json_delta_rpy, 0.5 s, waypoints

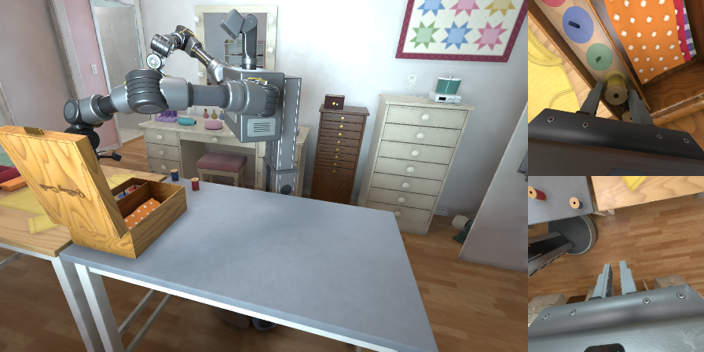R 430 -300 332, 0 1 -100, 87 -50 0, 15. L 650 256 128, 1 0 -100, -20 98 0, 46. Base. Camera 375 1159 590, -30 -85 -42, -95 32 3

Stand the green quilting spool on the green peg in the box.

{"right": {"position": {"x": -0.6, "y": -0.4, "z": 0.0}, "grip": 0.13}, "left": {"position": {"x": 0.3, "y": 0.1, "z": 23.5}, "rotation": {"roll": -0.5, "pitch": 0.5, "yaw": 0.5}}}
